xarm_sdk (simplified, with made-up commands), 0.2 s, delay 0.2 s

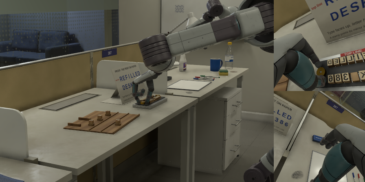R 645 -249 288, 0 0 -100, 100 0 0, 119, tips 21 -14 152, 30 130 154, 6 130 155. L 687 213 43, 1 0 -100, -88 -47 -1, 11, tips 20 -35 153, 23 -80 155, 9 -54 93. Base. Camera -602 2032 555, 58 -79 -20, -81 -59 0
right.set_servo_cartesian([645.3, -248.9, 288.2, 179.9, 0.0, 90.0])
right.set_gripper_position(850)
right.move_thumb(21.3, -13.6, 151.9)
right.move_index(30.0, 129.6, 153.6)
right.move_middle(5.7, 130.3, 154.5)
left.set_servo_cartesian([687.3, 212.7, 43.1, -179.6, -0.4, -61.9])
left.set_gripper_position(82)
left.move_thumb(20.2, -35.5, 153.3)
left.move_index(23.1, -80.3, 154.8)
left.move_middle(8.5, -54.4, 93.1)
base.move(0.0, 0.0, 0.0)

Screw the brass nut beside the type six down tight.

right.set_servo_cartesian([647.5, -248.5, 287.4, 180.0, 0.0, 89.9])
right.move_index(30.0, 129.5, 153.6)
left.set_servo_cartesian([687.0, 213.4, 31.1, -179.5, 0.0, -61.9])
left.set_gripper_position(51)
left.move_thumb(21.7, -37.7, 152.6)
left.move_index(24.3, -71.9, 154.2)
left.move_middle(8.5, -54.3, 93.1)
base.move(-0.1, 0.1, 0.0)
